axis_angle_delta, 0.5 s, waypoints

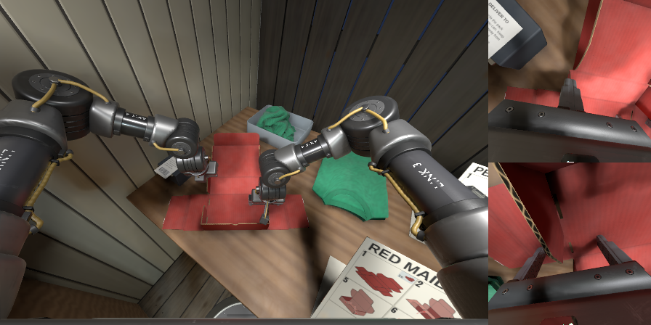R 500 -82 17, 31 0 -95, -1 100 0, 99. L 577 147 101, 45 -1 -89, -2 -100 0, 0. Base. Head 0 48. Camera 126 0 664, 68 0 -74, 0 -100 0

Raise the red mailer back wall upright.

right position: 0.1 -0.2 -1.0; rotation: -0.74 0.07 -0.67 1.4; gripper: 10.0
left position: -5.6 0.1 -1.7; rotation: 0.00 -1.00 0.00 10.9; gripper: 0.1
base: 0.0 0.0 0.0
